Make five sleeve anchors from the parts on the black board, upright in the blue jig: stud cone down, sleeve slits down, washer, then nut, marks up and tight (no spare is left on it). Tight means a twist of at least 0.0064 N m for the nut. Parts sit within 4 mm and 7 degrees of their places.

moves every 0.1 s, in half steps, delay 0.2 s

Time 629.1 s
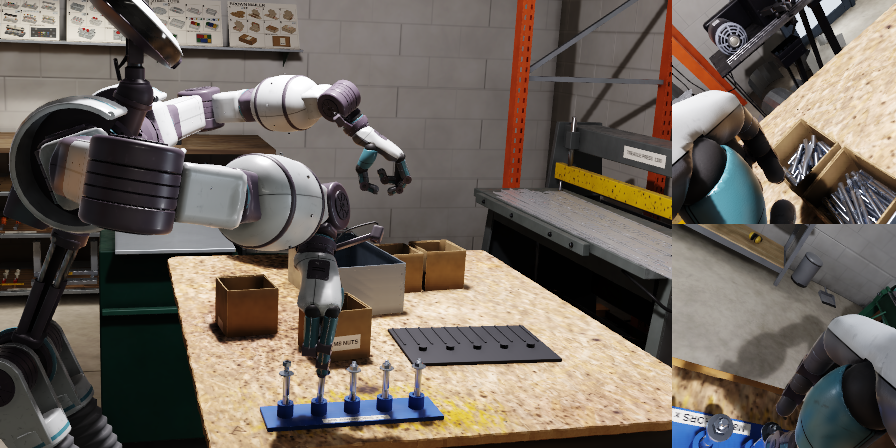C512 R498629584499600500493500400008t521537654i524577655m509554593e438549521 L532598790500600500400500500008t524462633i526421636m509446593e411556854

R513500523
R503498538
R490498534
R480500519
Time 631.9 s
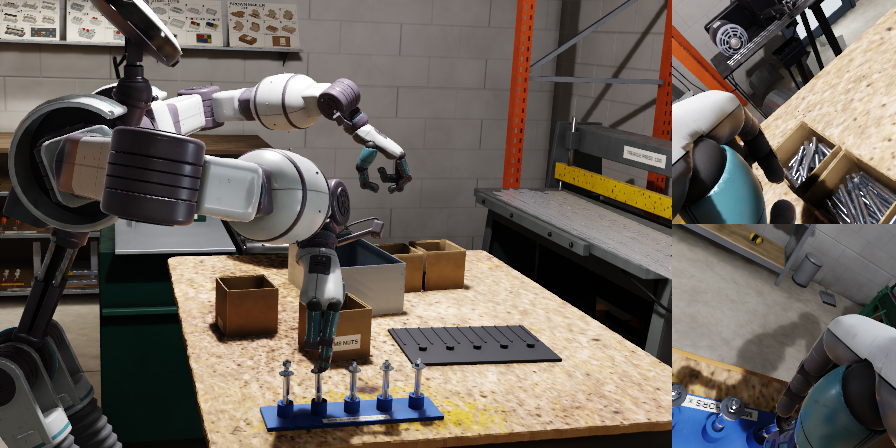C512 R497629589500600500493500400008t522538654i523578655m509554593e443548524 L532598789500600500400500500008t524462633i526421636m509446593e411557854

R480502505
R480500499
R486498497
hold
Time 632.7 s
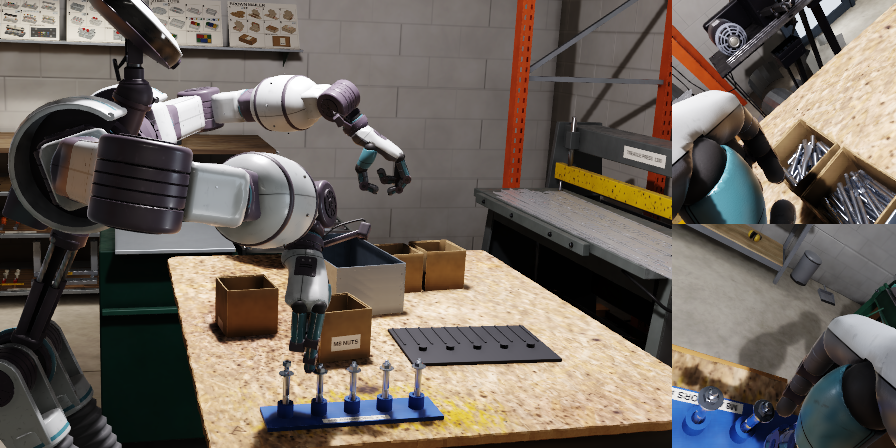C512 R493629589500600500493500400007t522538653i523577655m509554593e441549522 L532597789500600500400500500008t524462633i526421636m509446593e411557854

R500488497500498500500
R504468493500492500500
R519456488500478500500
R539460480500460500500
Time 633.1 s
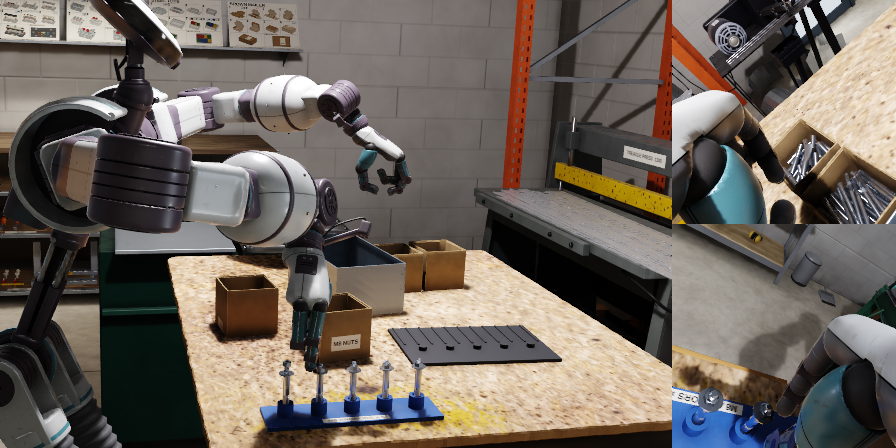C512 R493626589499600500496500400007t522538653i523577655m509554593e439548522 L532598789500600500400500500008t524462633i526421636m509446593e411557854

R547472480500448500500e455500482
R543482482500442500500e447506479
R534490484499438499500e436516475
R527496488500436497500
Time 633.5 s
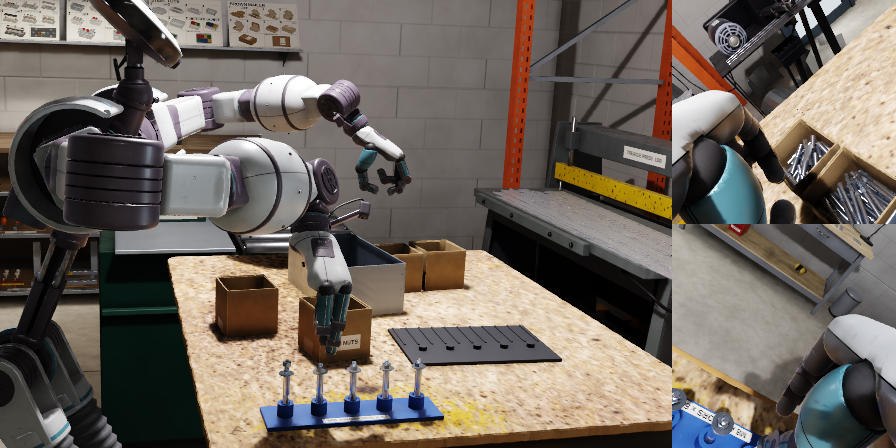C512 R502619585498600500530501405007t522538653i523577655m509554593e430548518 L532597789500600500400500500008t524462633i526421636m509446593e411557854

R522498491500438497500
R519502491501438499500
R517502492503438497500
R513500493503438497500
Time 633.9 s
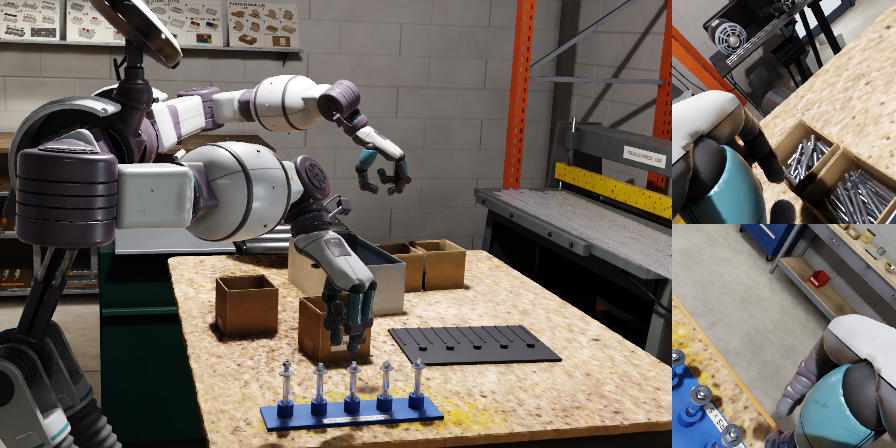C512 R507619583498600499569501428007t522538653i523577655m509554593e416554514 L532598789500600500400500500008t524462633i526421636m509446593e411557854

R503500494501438499500
R493500498501436499500
R487502501503436497500
R487502501503438497500e422542499
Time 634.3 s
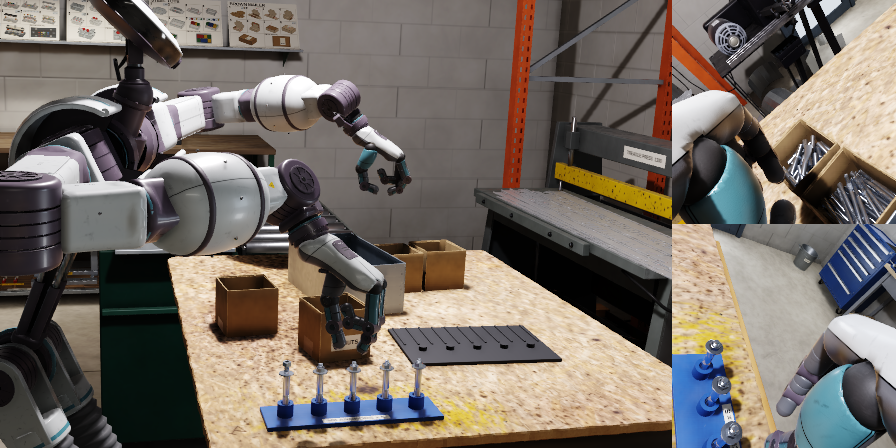C512 R508619582498600499594501466007t522538653i523577655m509554593e400562511 L532598789500600500400500500008t524462633i526421636m509446593e411557854

R486502500504438499500e436540502
R486500502503438500500e446532501
R483500502503438500500e459522503
R483500502503438500500e470518503
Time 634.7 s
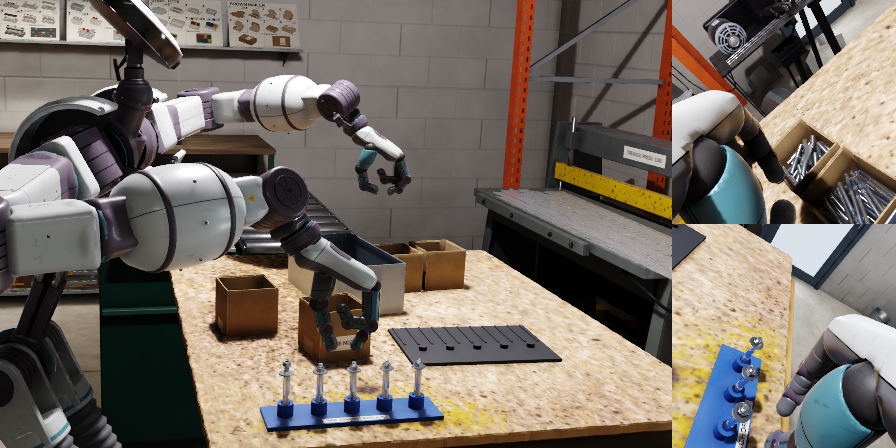C512 R505619582499600499599501511007t522538653i523577655m509554593e387569511 L532597789500600500400500500008t524462633i526421636m509446593e411557854

R480502502503438500500
R480500502503438500500
R477502502503438503500
R479500504503438503500
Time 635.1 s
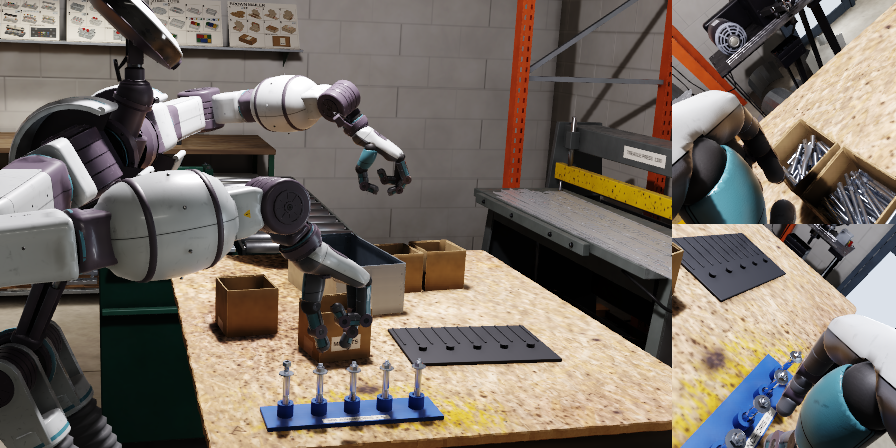C512 R501619583500600499584500554007t522538653i523577655m509554593e382571511 L532597789500600500400500500008t524462633i526421636m509446593e411557854

R479500504501438501500
R477502502501438501500
R477504502501438504500
R479508504501438504500
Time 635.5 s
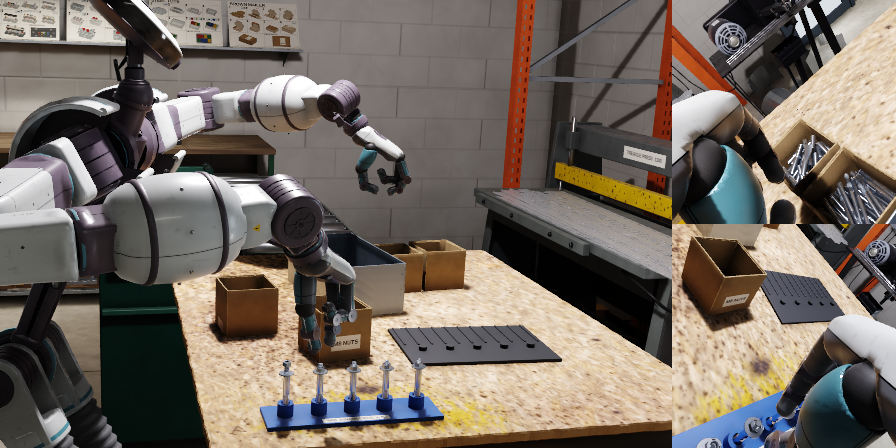C512 R497619583501600500552500585007t522538653i523577655m509554593e385569511 L532598789500600500400500500008t524462633i526421636m509446593e411557854

R480512505500438503500
R481516504500438503500
R481516504500444503500
R486516502500452503500
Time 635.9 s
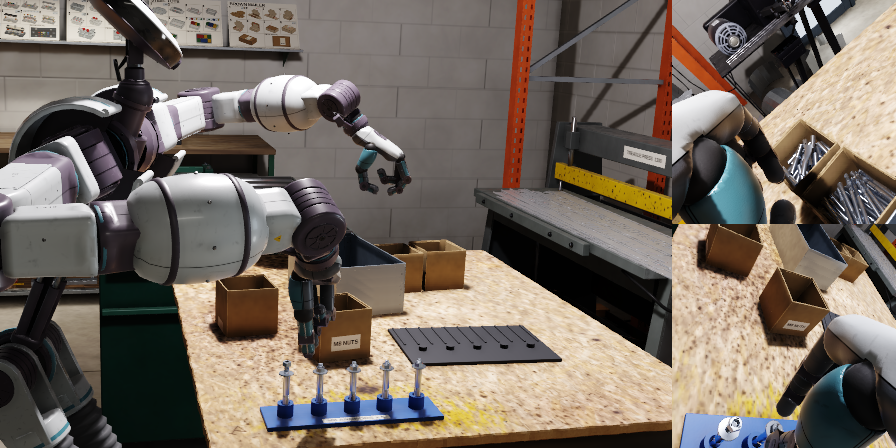C512 R492621584501600500510500600007t522538653i523577655m509554593e393565511 L532598789500600500400500500008t524462633i526421636m509446593e411557854

R489514502500460503500
R491510503500470503500
R493506501500482503500
hold
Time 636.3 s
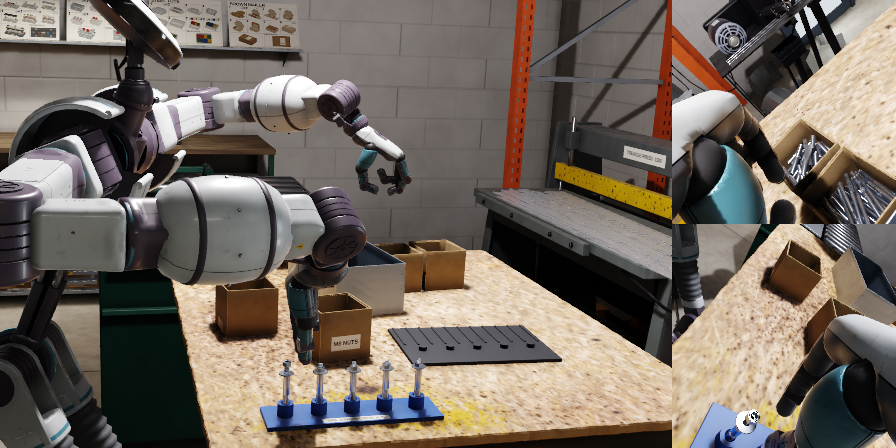C512 R490623584500600500480500598007t522538653i523577655m509554593e400562511 L532598789500600500400500500008t524462633i526421636m509446593e411557854

R500500500499498501500
R500500500
hold
R500504500
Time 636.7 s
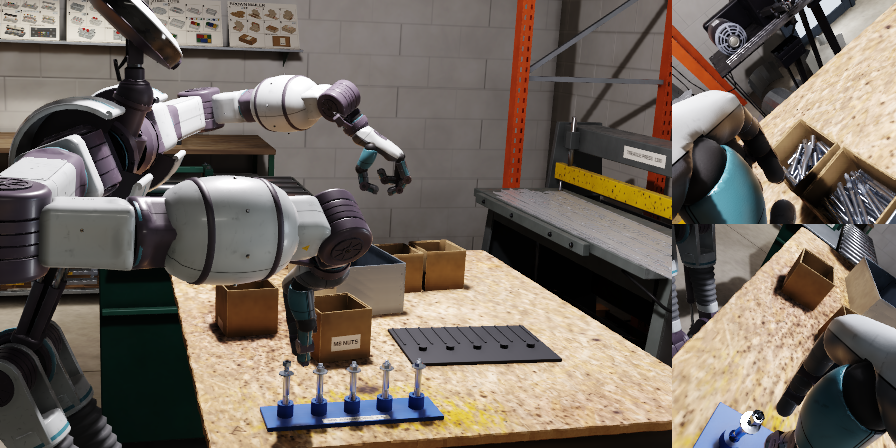C512 R489624584499600500477500597007t522538653i523577655m509554593e401562511 L532597789500600500400500500008t524462633i526421636m509446593e411557854

R500508500
R499514501
R499518501
R500516500
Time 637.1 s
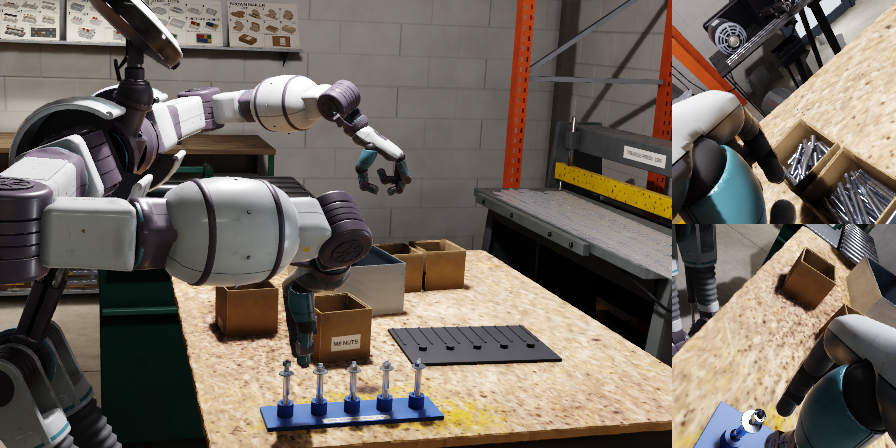C512 R489625584499600500477500597007t522538653i523577655m509554593e401562511 L532598789500600500400500500008t524462633i526421636m509446593e411557854

R500512500
R497508506
R491504517
R484500521
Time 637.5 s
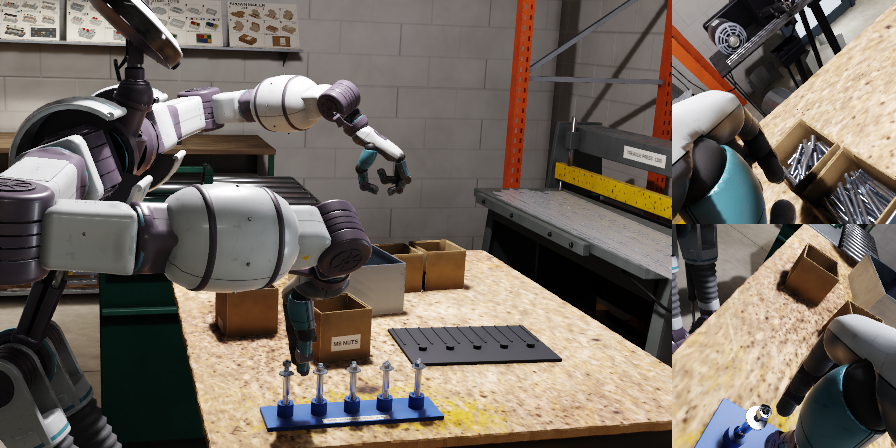C512 R489628584499600500477500597007t522538653i523577655m509554593e402562511 L532598789500600500400500500008t524462633i526421636m509446593e411557854

R478500515
R477500502
R480500491
R482500490
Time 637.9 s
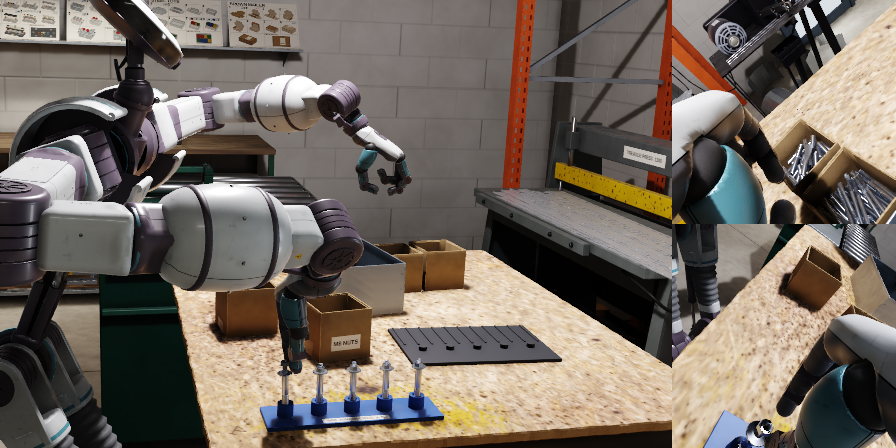C512 R485628587499600500477500597007t521538653i523577655m509554593e399563511 L532598790500600500400500500008t524462633i526421636m509446593e411557854

R479500498
R477500499
R479498495t501503499
R488498481
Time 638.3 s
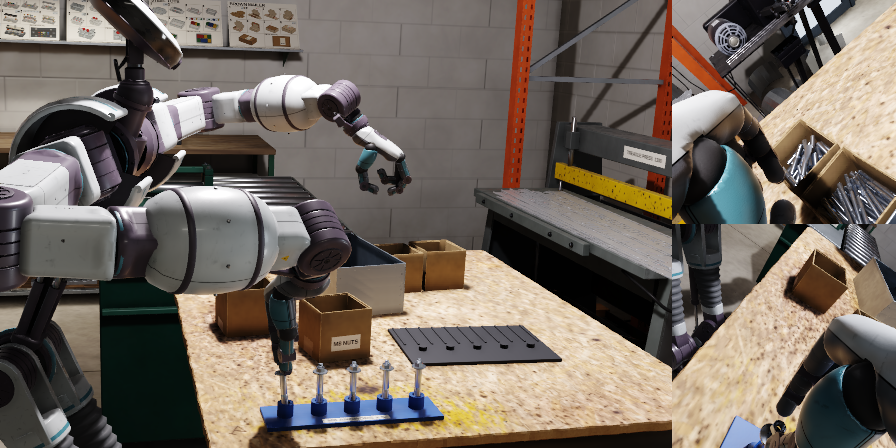C512 R481628586499600500477500597010t521536654i523577655m509554593e394565511 L532598789500600500400500500008t524462633i526421636m509446593e411557854

R503500465
R515502464
R523502478t500499501
R524500497
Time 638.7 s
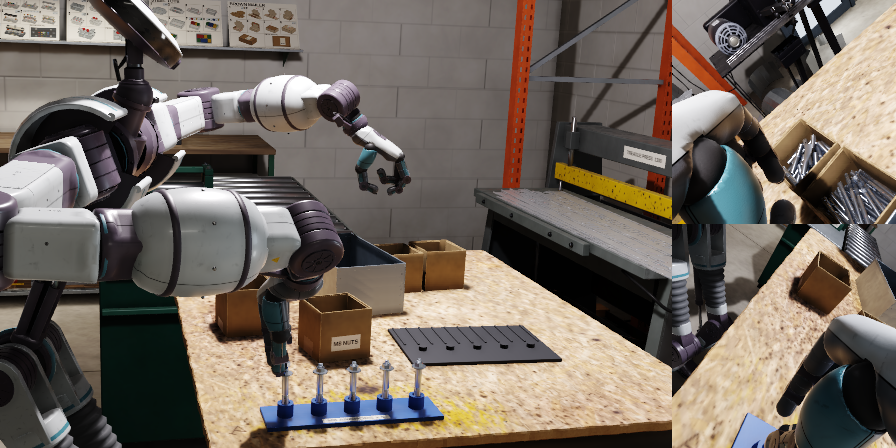C512 R480628580499600500477500597006t522539653i523577655m509554593e391566511 L532597789500600500400500500008t524462633i526421636m509446593e411557855

R520500509
R517500509
R518500502
R520500501t500500499
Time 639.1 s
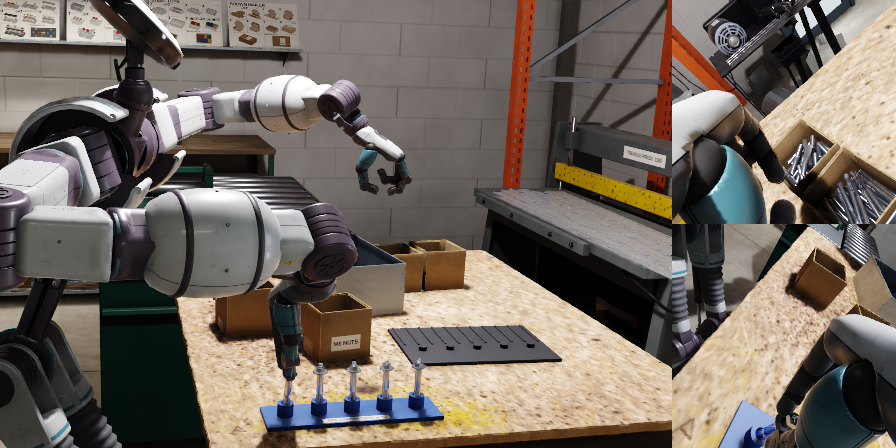C512 R484628581499600500477500597008t521538654i523578655m509554593e395564511 L532598789500600500400500500008t524462633i526421636m509446593e411557854

R521500505
R514500517i501497499
R500500535
R487500539i500500499
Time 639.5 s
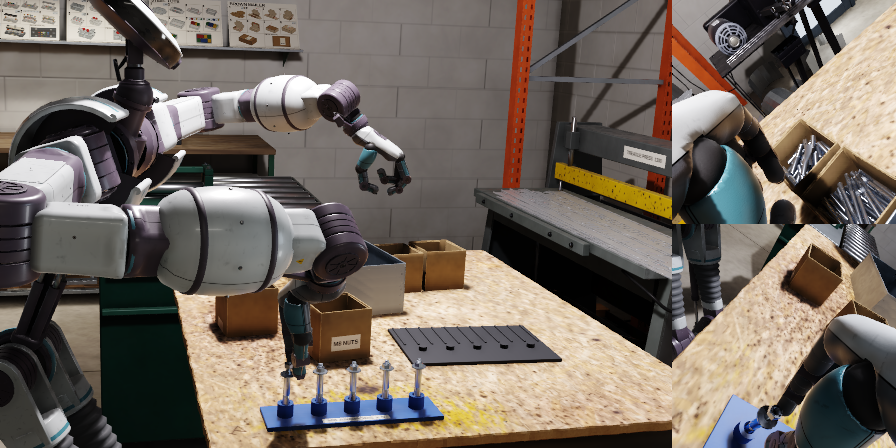C512 R488628582499600500477500597007t521538653i524577655m509554593e400563511 L532598789500600500400500500008t524462633i526421636m509446593e411557854

R478500523i500501500
R477500502
R479500489
R481500488
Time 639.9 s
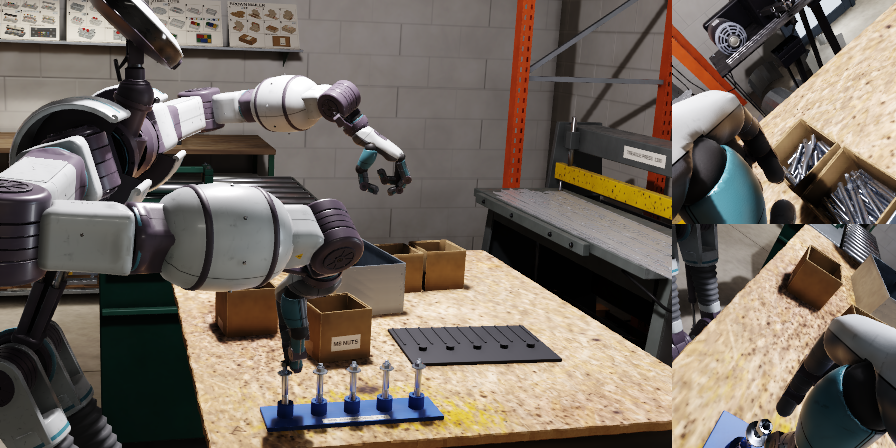C512 R486628588499600499477500597007t521538653i524577654m509554593e400563511 L532598790500600500400500500008t524462633i526421636m509446593e411557854

R479500498
R479500501t502502500
R480498497t502504500
R489498483
